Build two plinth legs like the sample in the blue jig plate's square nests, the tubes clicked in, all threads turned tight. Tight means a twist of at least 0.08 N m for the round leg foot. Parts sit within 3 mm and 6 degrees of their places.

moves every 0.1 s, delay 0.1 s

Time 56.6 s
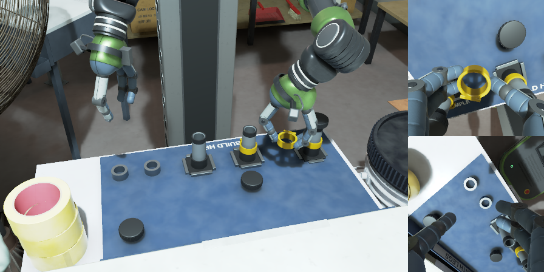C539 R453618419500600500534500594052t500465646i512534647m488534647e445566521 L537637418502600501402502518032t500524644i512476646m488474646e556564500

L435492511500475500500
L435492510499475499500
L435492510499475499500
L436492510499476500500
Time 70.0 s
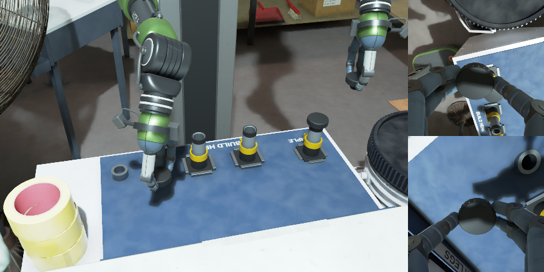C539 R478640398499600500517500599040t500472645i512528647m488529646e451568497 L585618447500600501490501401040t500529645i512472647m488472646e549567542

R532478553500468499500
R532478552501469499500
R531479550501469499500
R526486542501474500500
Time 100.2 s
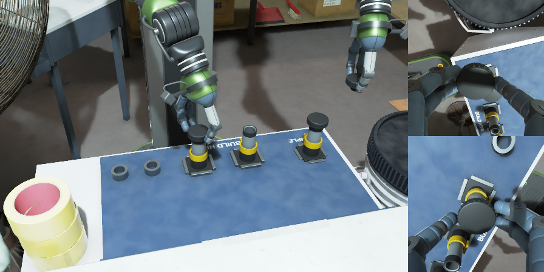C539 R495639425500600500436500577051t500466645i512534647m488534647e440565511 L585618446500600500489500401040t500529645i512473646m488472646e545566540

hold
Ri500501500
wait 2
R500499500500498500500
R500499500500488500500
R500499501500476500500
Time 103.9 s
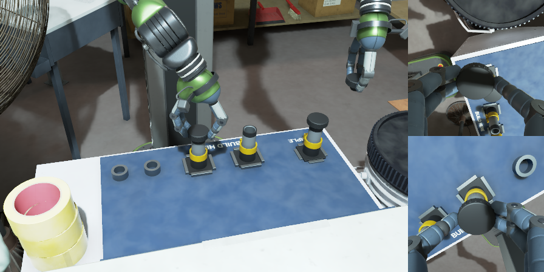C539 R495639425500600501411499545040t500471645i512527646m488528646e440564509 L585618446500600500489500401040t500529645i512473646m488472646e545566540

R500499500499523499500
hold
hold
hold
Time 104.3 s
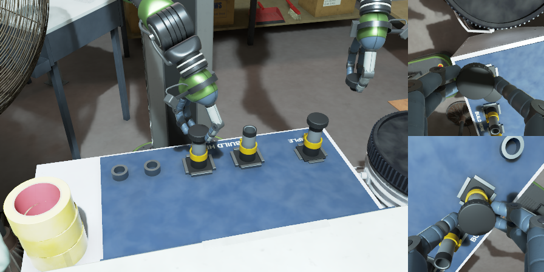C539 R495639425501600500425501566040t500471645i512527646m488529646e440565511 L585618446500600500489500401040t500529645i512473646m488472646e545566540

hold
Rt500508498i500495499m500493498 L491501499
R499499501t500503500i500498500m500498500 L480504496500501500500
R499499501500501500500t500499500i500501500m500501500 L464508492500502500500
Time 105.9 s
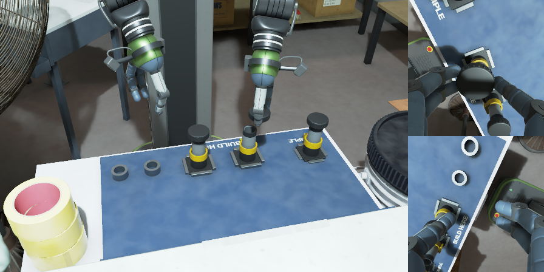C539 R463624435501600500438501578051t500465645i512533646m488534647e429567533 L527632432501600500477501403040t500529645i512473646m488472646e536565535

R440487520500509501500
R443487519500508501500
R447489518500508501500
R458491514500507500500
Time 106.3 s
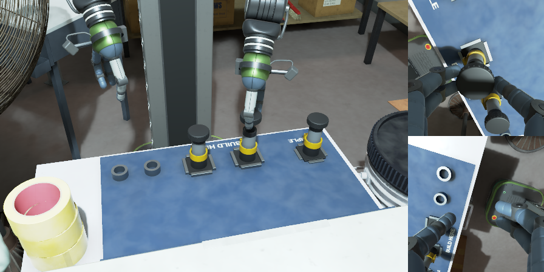C539 R443619441501600500446501584052t500465645i512533646m488534647e429566543 L524632432500600500476500403040t500529645i512473646m488472646e536565534

R469494511
R482496506500503501500
hold
hold
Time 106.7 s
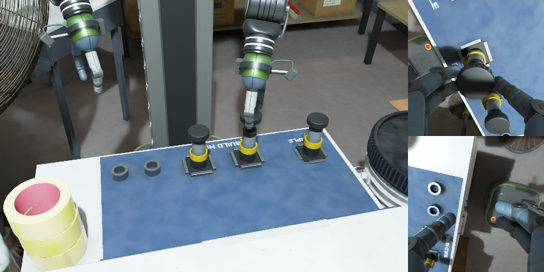C539 R435618444500600500450501587052t500465645i512533646m488534647e431565546 L524633431500600500476500403040t500529645i512473646m488472646e536565534

R500499501
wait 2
L500504502
L500508502
L500510502
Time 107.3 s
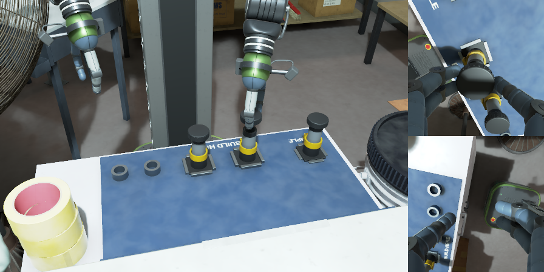C539 R435618444500600500450500587052t500465645i512533646m488534647e431565546 L524633432500600500476500403040t500529645i512473646m488472646e536565534

L500508501
L500507501
L500506501
hold
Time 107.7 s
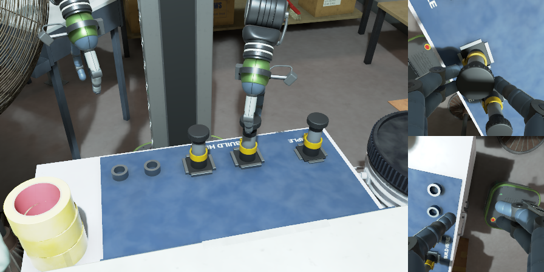C539 R435618444500600500450500587052t500465645i512533646m488534647e431565546 L524637432500600500476500403040t500529645i512473646m488472646e536565533

L500502501
hold
hold
L500500501499511500500
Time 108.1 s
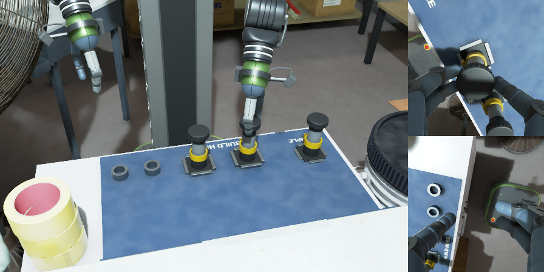C539 R435618444500600500450500587052t500465645i512533646m488534647e431565546 L524637432500600500476500403040t500529645i512473646m488472646e536565533

L500500501500524500500
L500501502500540500500
L500501501500552500500
L500501501500561500500
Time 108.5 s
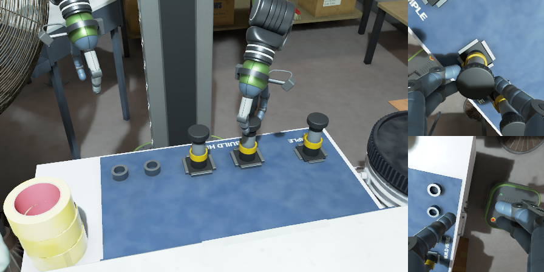C539 R435618444500600500450500587052t500465645i512533646m488534647e431565546 L524637432501600500442501419040t500529645i512473646m488472646e537564531

L500501501500566500500
L500501501500568501500
L500501502500568501500
L500500502501569501500
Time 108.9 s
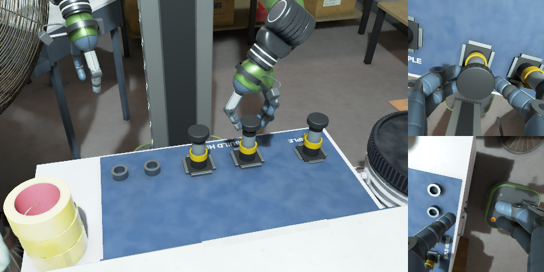C539 R435618444500600500450500587052t500465645i512533646m488534647e431565546 L524637432501600499401501483040t500529645i512473646m488472646e539561519

L501500502501569500500
L501501502501569500500
L501501502501568500500
L501500502501568499500
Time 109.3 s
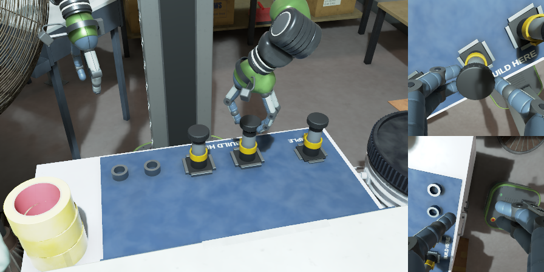C539 R435618444500600500450500587052t500465645i512533646m488534647e431565546 L524637432499600499425500567040t500529645i512473646m488472646e538554504

L501500502501569499500
L501500502501569499500
L501500502501569499500
L502501502500569498500
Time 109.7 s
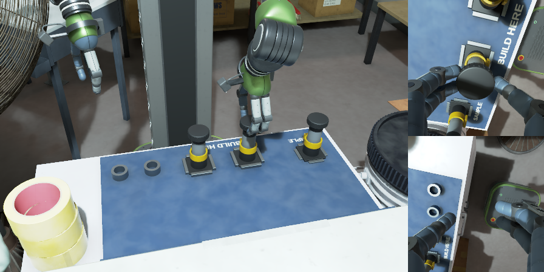C539 R435618444500600500450500587052t500465645i512533646m488534647e431565546 L524637432499600499486501599040t500529645i512473646m488472646e533547494

L502501501500569498500
L502501501500569498500
L502500501500569498500
L502501501500569499500t500489497m500508498
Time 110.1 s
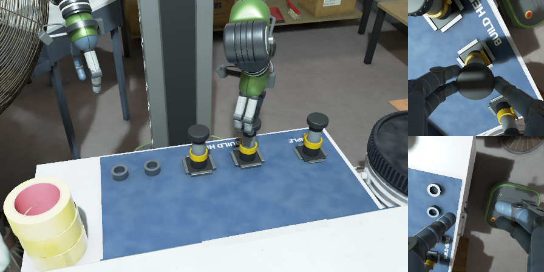C539 R435618444500600500450500587052t500465645i512533646m488534647e431565546 L524637432499600500561501579040t500529645i512473646m488472646e528549497

L502501501499569499500
L501501500499569499500
L501501500499569499500
L501500500499569499500
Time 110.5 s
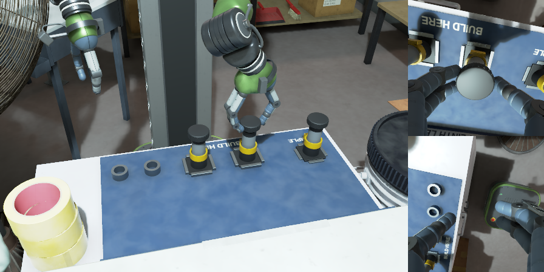C539 R435618444500600500450500587052t500465645i512533646m488534647e431565546 L524638432499600501599501511040t500529645i512473646m488472646e527556510

L501500500498569499500
L501501500498569499500
L500501501498569499500
L500500501498568500500
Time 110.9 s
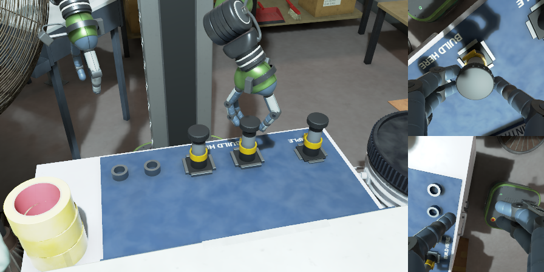C539 R435618444500600500450500587052t500465645i512533646m488534647e431565546 L524638432500600501577501436040t500529645i512473646m488472646e531563524

L500500501498565500500
L501500500498558500500
L501500500498548500500
L501500500499533500500
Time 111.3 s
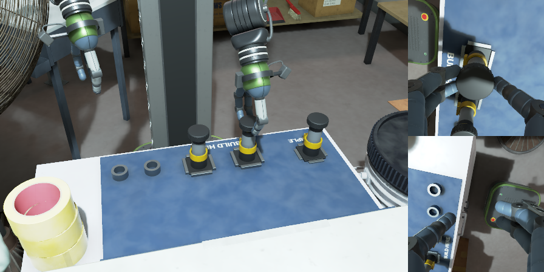C539 R435618444500600500450500587052t500465645i512533646m488534647e431565546 L524638432500600501517501402040t500529645i512473647m488472646e535565533

L500500500499518501500
hold
hold
hold
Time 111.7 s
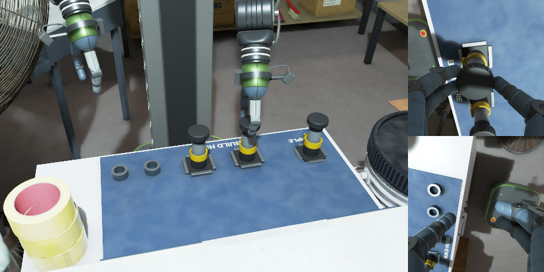C539 R435618444500600500450500587052t500465645i512533646m488534647e431565546 L524638432500600500502500400040t500529645i512473646m488472646e535565533

Lt500490498m500508499
Lt500495499i500504499m500504499
Lt500501500i500499500m500499500
Lt500502500i500498500m500498500
Lt500503500i500497500m500497500
Lt500503500i500496500m500496500
L500499501t500505500i500494500m500495500
hold
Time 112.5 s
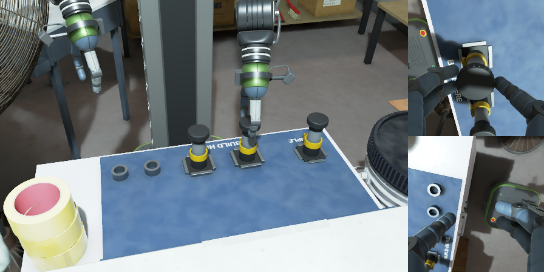C539 R435618444500600500450500587052t500465645i512533646m488534647e431565546 L524638432500600500502500400048t500533645i512469647m488468646e535565533

hold
Li500498500
Lt500501501
hold
Lm500499500
L501499501500493500500
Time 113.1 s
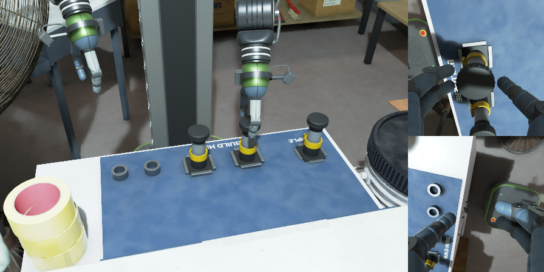C539 R435618444500600500450500587052t500465645i512533646m488534647e431565546 L524638432500600500502500400055t500537646i512464647m488465646e535565533

L501499501500482500500
L501499501500467499500
L500500501500453499500
L500499501500443499500
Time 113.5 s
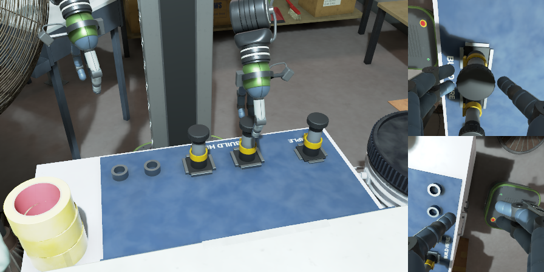C539 R435618444500600500450500587052t500465645i512533646m488534647e431565546 L525638432500600501532501405056t500537646i512464647m488464646e534565532

L500499500499436500500
L500499500499433500500
L500499500499432500500
L500498500500432499500
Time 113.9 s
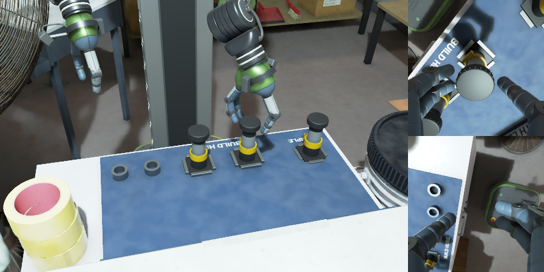C539 R435618444500600500450500587052t500465645i512533646m488534647e431565546 L525638432499600500589501454056t500537646i512464647m488464646e530562522

L500498501500431499500
L500498501501431500500
L500499501501431500500
L500499501501432500500
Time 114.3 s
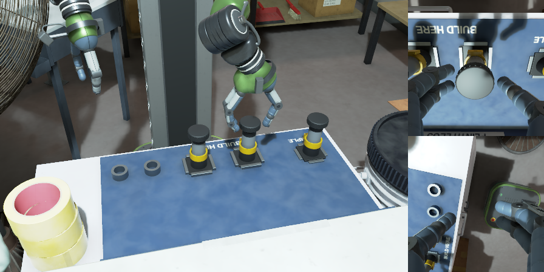C539 R435618444500600500450500587052t500465645i512533646m488534647e431565546 L524638432500600499595501532056t500537646i512464647m488464646e527555507

L501499501501432500500
L501498502500432500500
L501498502500432500500
L501498502500432500500
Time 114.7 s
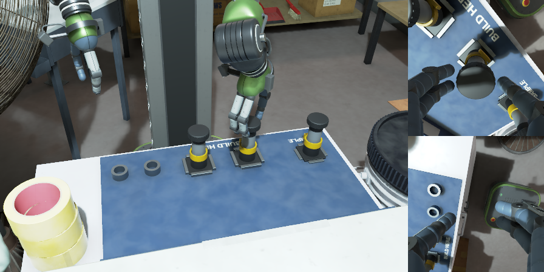C539 R435618444500600500450500587052t500465645i512533646m488534647e431565546 L524638432500600499543501590056t500537646i512464647m488464646e529548495

L501499502501432501500
L501499501500431501500
L500499501500431501500
L500499501500432501500
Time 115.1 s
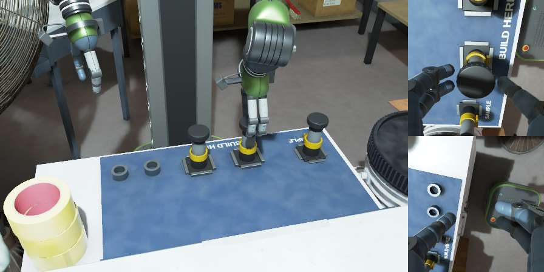C539 R435618444500600500450500587052t500465645i512533646m488534647e431565546 L524638432501600499465501594056t500537646i512464647m488464646e535548496

L500499502500432501500
L500499502500432501500
L500499502500431501500
L500499501500432501500
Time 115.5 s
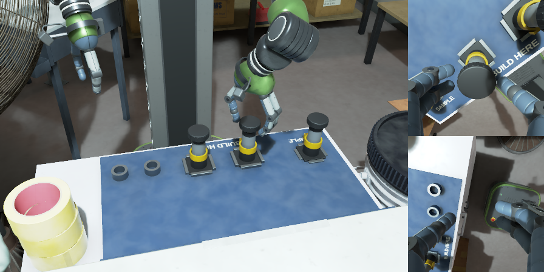C539 R435618444500600500450500587052t500465645i512533646m488534647e431565546 L524638432501600500408501540056t500537646i512464647m488464646e539556508

L500499501500432501500
L500499501500432501500
L500499502500431500500
L500499502499432500500
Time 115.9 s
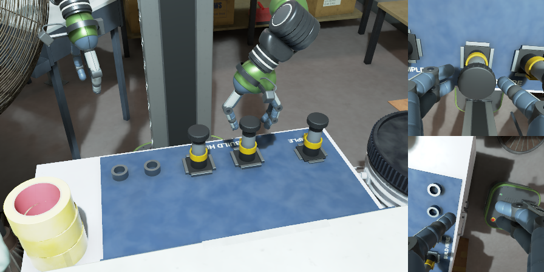C539 R435618444500600500450500587052t500465645i512533646m488534647e431565546 L524638432500600501408501461056t500537646i512464647m488464646e538562522

L500499501499435500500
L499499500498440500500
L499499500498449500500
L499499500499461500500
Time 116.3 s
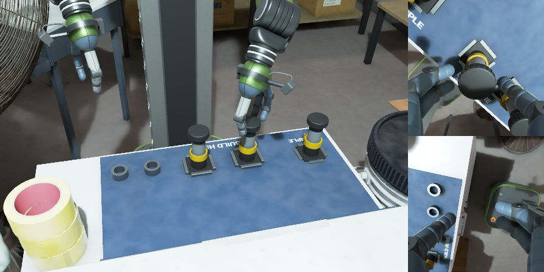C539 R435618444500600500450500587052t500465645i512533646m488534647e431565546 L525637432500600501456501410056t500537646i512464647m488464646e537565532

L499499500499476500500
hold
hold
Lt500495500i500505500m500505501
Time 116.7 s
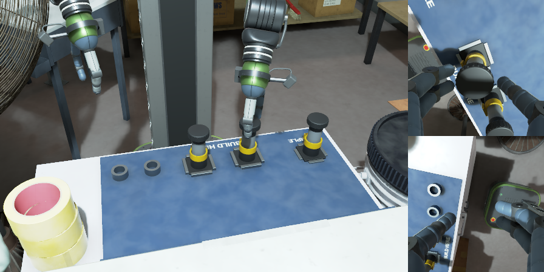C539 R435618444500600500450500587052t500465645i512533646m488534647e431565546 L524637432500600500476500403056t500537646i512464647m488464646e536565533

L500500502
Lt500495500i500505500
Lt500494500i500505500m500505500
L500500501t500494500i500505500m500506500
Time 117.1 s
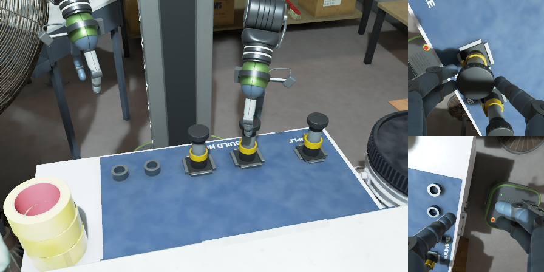C539 R435618444500600500450500587052t500465645i512533646m488534647e431565546 L524638432500600500476500403043t500530646i512470647m488470647e536565534

Lt500494500i500505500m500506500
Lt500498499i500501500m500502499
Lt500494498i500503499m500504499
Lt500489497i500507498m500507498
Lt500488497i500508498m500509498
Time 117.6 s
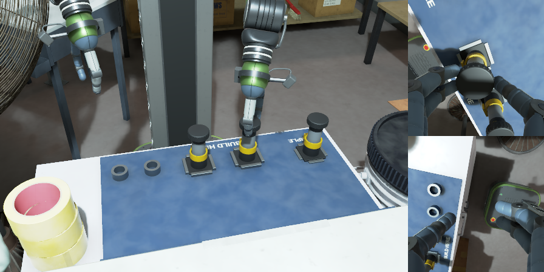C539 R435618444500600500450500587052t500465645i512533646m488534647e431565546 L524638432500600500476500403040t500529645i512472646m488471647e536565533

Li500508498m500510498
L500500501
L500500501500503500500
L500500501500513500500
L501500501500527500500
L500501502500542500500
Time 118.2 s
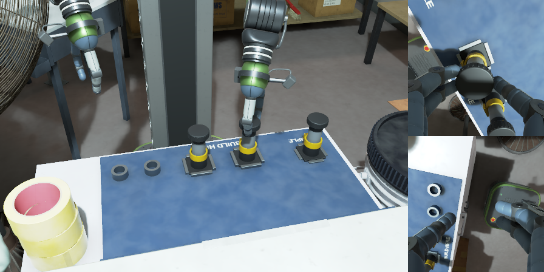C539 R435618444500600500450500587052t500465645i512533646m488534647e431565546 L524638432500600500468500405040t500528645i512472646m488471647e536565533

L501501501500553500500
L500501501500562501500
L500501501500566501500
L500500501500568501500
